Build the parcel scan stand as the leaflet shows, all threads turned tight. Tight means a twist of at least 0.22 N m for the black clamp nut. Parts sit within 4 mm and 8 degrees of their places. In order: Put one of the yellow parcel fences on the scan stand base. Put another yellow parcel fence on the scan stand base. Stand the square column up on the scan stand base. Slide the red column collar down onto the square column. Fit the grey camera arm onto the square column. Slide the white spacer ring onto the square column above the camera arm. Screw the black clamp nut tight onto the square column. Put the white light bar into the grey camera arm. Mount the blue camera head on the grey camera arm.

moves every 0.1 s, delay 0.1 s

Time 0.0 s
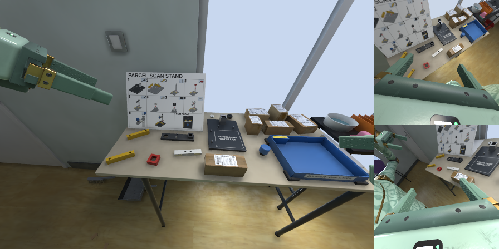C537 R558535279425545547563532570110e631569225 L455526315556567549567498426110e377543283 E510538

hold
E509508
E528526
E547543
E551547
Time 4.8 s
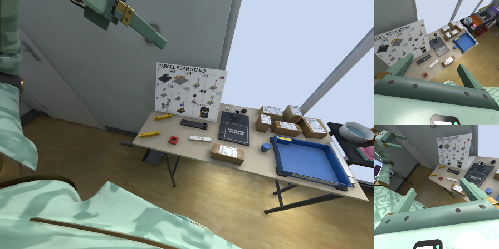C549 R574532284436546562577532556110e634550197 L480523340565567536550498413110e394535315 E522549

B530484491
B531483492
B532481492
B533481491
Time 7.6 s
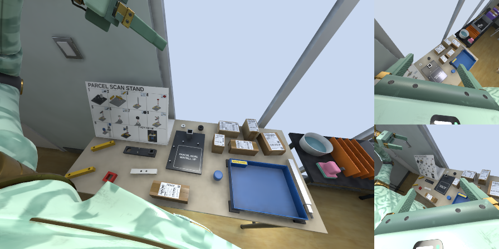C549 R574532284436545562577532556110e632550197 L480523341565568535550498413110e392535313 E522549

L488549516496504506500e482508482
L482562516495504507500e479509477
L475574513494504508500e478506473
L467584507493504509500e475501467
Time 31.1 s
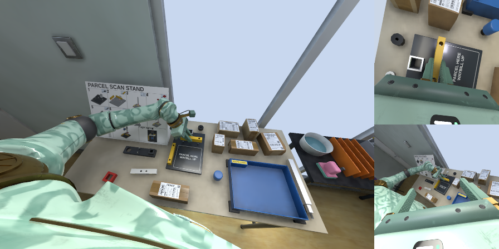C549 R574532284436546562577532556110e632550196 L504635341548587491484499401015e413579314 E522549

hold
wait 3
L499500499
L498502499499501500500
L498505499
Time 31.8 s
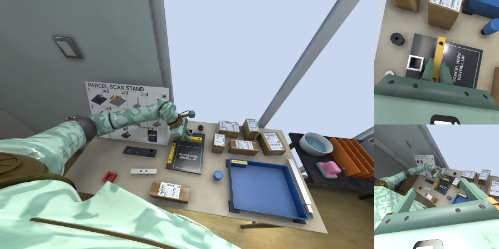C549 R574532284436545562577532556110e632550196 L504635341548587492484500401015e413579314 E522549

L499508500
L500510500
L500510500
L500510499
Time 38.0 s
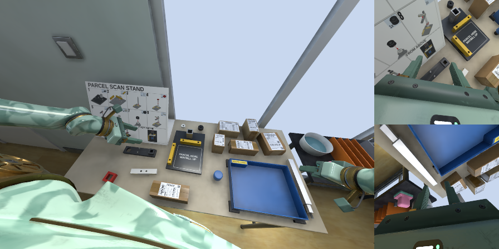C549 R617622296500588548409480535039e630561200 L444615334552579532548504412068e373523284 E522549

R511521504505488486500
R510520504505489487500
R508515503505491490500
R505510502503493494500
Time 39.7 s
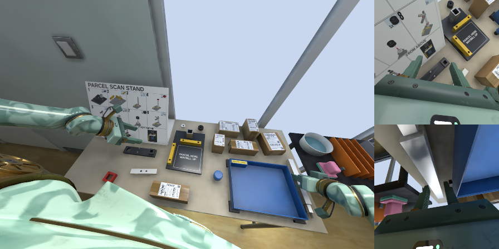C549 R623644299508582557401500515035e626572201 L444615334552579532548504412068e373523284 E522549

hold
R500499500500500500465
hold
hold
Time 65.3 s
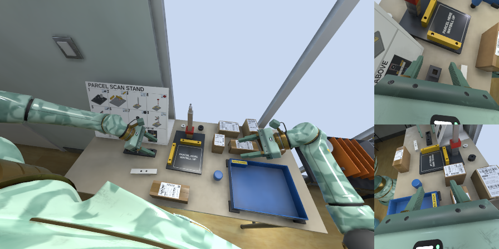C549 R557617319419557511514501599065e600594241 L459633328561579497496500400065e381540302 E522549

L487502499501507506500
L493501499500504503500
hold
hold
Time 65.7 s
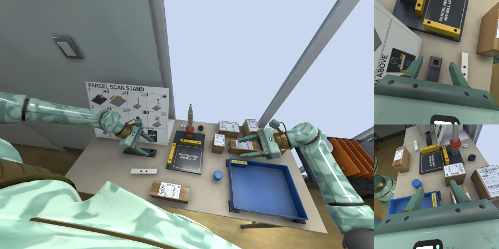C549 R557617319419557511514501599065e600594241 L454634328554584493487500401065e380540300 E522549

L501499500
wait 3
L501500499
hold
hold
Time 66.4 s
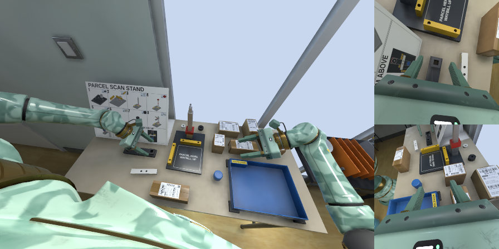C549 R557617319419557511514501599065e600594241 L454634328554584493487500401065e380540300 E522549

hold
L500509499500500501500
L500517499e506506508
L500520499e506510507
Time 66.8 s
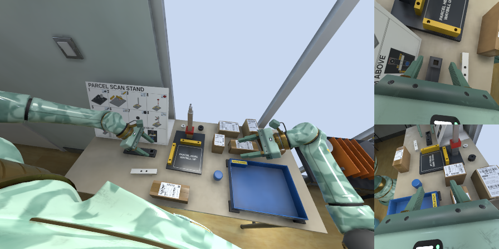C549 R557617319419557511514501599065e600593241 L454636328554584492486500401065e381540301 E522549

L500518500e505511505
L500515499
L500512499
L500511500
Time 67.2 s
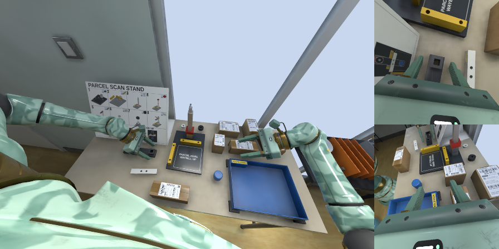C549 R557617319419557511514501599065e600593241 L455643328554584492486499401065e384544304 E522549

L500510500
L500506500
hold
hold
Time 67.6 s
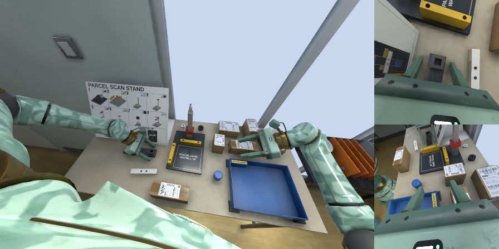C549 R557617319419557511514501599065e600594241 L455647328554584492486500401065e385546306 E522549

L499500500500500500460
L499500500500500500460
L500500500500500500460
L500501499500500500461
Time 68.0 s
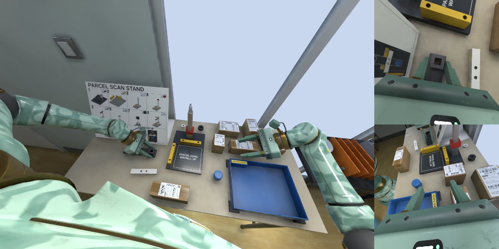C549 R557617319419557511514501599065e600594241 L454647328554584492486500401040e385546306 E522549

hold
hold
L500488499e492498491
L501474499e485496482
L501457500500499499500e481493475
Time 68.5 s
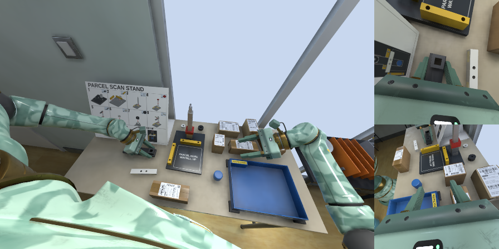C549 R557617318419557511514501599065e600593241 L454643327554584492486499401040e384546304 E522549

L502448500500498498500
L506448501498494494500
L511455501496489490500
L514468502496486487500
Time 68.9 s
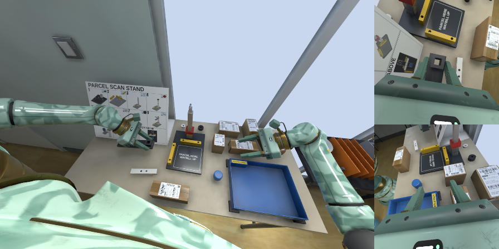C549 R557617319419557511514501599065e600594241 L455626328557582494491499400040e376542294 E522549

L515478503496485487500
L514485503495485487500
L513487503495485487500
L513487503495485487500
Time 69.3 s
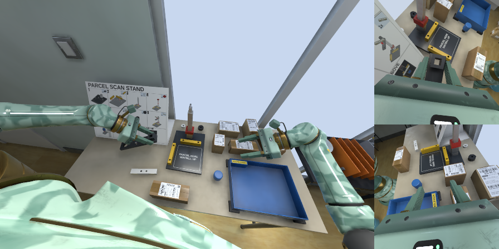C549 R557617319419557511514501599065e600594241 L462615329572569504514491401040e373541288 E522549

L514487503495485488500
L514487503494485489500
L514486504494484489500
L514486504493484490500
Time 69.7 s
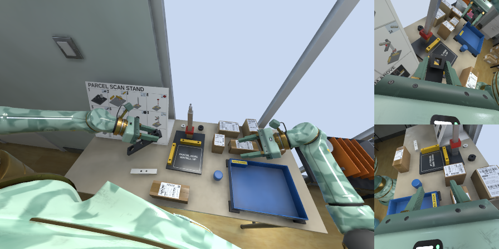C549 R557617319419557511514501599065e600594241 L468610331581557516532480408040e373541287 E522549

L513486504493485491500
L510490503495489493500
L506494503497493496500
L503496502498496498500
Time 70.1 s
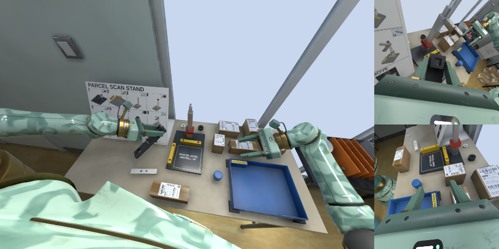C549 R557617319419557511514501599065e600593241 L472605333583549527546468417040e373541287 E522549

L502496502498496499500
L503496502498496498500
L504496502498496498500
L503496502498496498500
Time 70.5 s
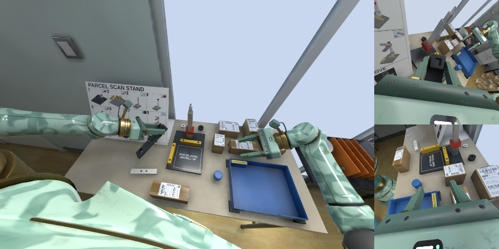C549 R557617319419557511514501599065e600593241 L474604334583547531550464421040e373541288 E522549

L503495504498495498500
L504494507496491498500
Re500500500 L506492511494487498500e503501506
L506491515493484498500e503505507
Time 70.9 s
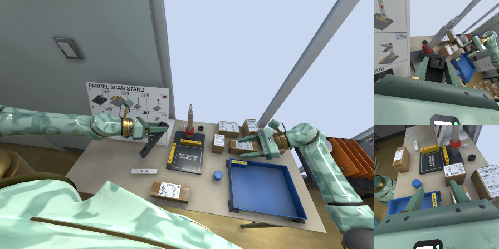C549 R557618319419557511514501599065e600595241 L476604337581546537556459428040e374543290 E522549

L506491518492482498500e504508508
L506485523492481498500e507502511
L505486524493481500500e509505514
L507484526494480502500e512510518
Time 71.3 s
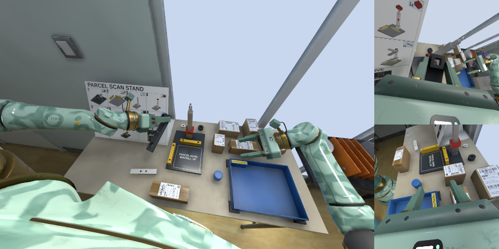C549 R557616318419557511514501599065e600593241 L478597345571549551570451449040e376542293 E522549

L510481527494481503500e517524519
L519475521494483506500e524527528
L530470512493486509500
L540466498495492512500
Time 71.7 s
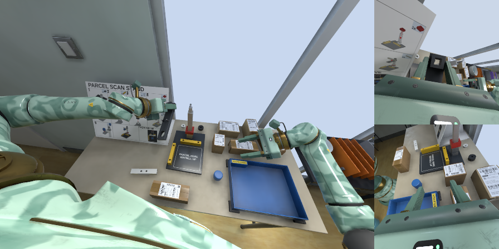C549 R557617319419557511514501599065e600593241 L484589354553558562584453472040e383550302 E522549

L543469484496497514500
L541473473496501516500
L537476469496502518500
L532479474495501519500e569465534
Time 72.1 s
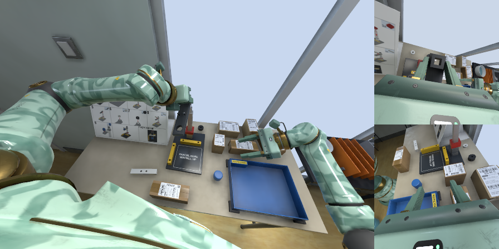C549 R557617319419557511514501599065e600593241 L501577347538571560593470478040e406553322 E522549

L527481483495498520500e564452525
L521494490496496518500e553459515
L516510493496496516500
L509522496497497510500
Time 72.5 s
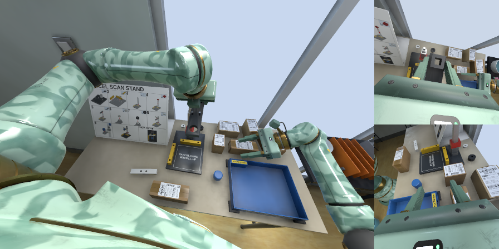C549 R557617319419557511514501599065e600593241 L511573341515582555598494482040e432538333 E522549

L504522499
L500516499
hold
hold
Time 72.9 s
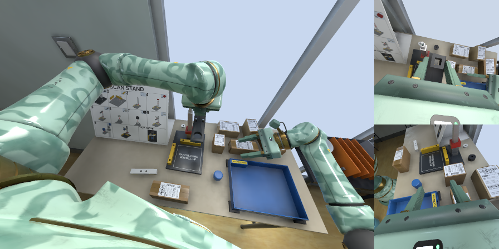C549 R557617319419557511514501599065e600593241 L513581340509584554599500484040e440539333 E522549

hold
hold
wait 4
L499500500
hold
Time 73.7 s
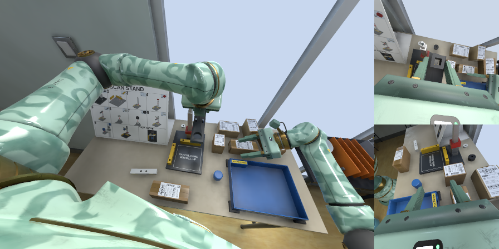C549 R557617319419557511514501599065e600593241 L513581340510584554599499484040e439539333 E522549

hold
hold
L493500508
L487501517
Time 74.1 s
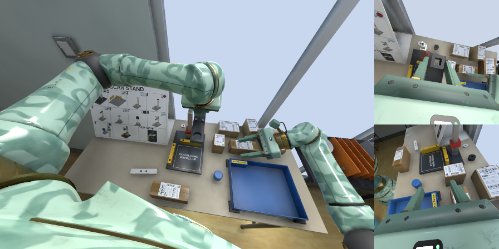C549 R557617319419557511514501599065e600593241 L513581340510584554599499484040e439539333 E522549

L482502525499500500500
L481502527
L483501523
L487501517
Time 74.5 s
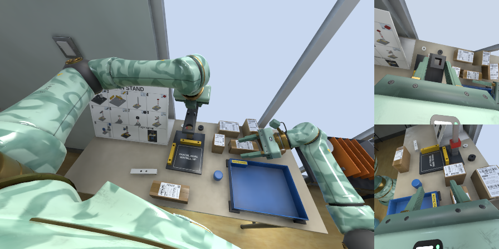C549 R557617319419557511514501599065e600593241 L506582351509584553599499484040e431543332 E522549

L493505509
L498509502
L500511500
L500510499500501500500
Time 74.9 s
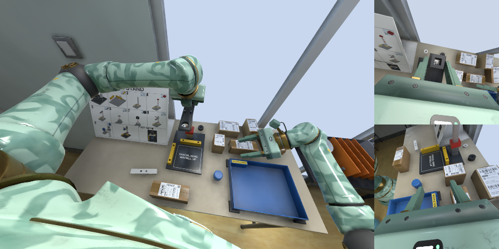C549 R557617319419557511514501599065e600593241 L503585354509584553599499484040e426546331 E522549

L500506499
hold
hold
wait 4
L500504499
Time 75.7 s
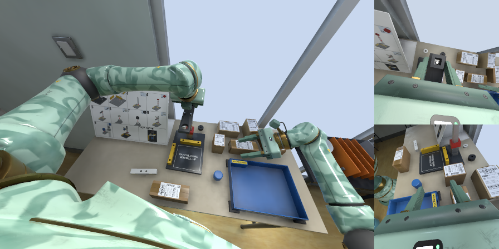C549 R557617319419557511514501599065e600593241 L503587354510584553598500483040e426548330 E522549

L500508499
L500509499
L500507499
L500504499
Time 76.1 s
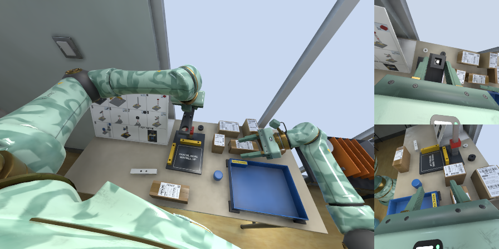C549 R557617319419557511514501599065e600593241 L503590354510584553598500483040e426549330 E522549

hold
hold
hold
L500505499
L500510499
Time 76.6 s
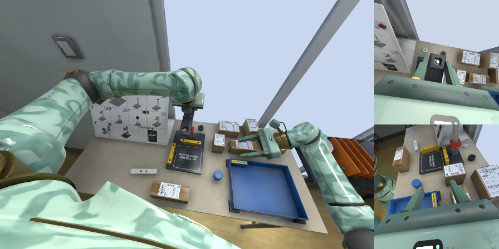C549 R557617319419557511514501599065e600593241 L503591354510584553598499483040e426550330 E522549

L500511500
L500507500
L499506499
L499505499
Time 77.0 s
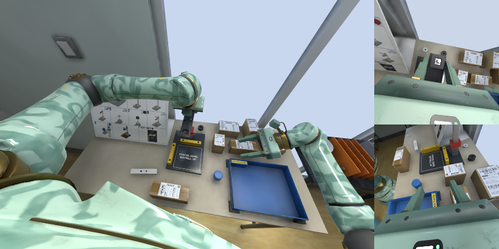C549 R557617319419557511514501599065e600593241 L503595354510584553598500483040e426552330 E522549

hold
hold
L500504500
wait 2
L500502499
L499500499499500500514
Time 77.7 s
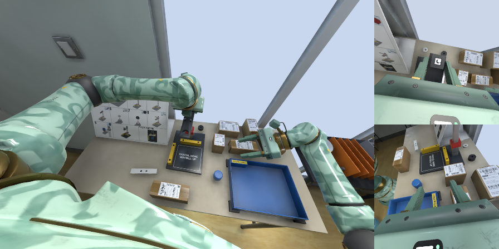C549 R557617319419557511514501599065e600594241 L503595354510584554598500483040e426553330 E522549

hold
hold
hold
L500499500
L500499500
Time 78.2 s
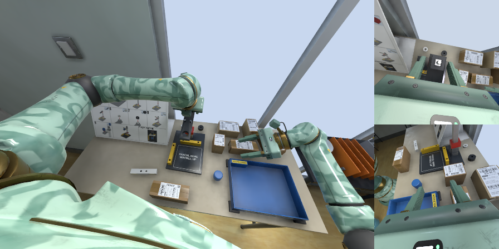C549 R557617319419557511514501599065e600593241 L503595354510584553598500483054e426553330 E522549

hold
hold
L499488496
L498477492499498500500
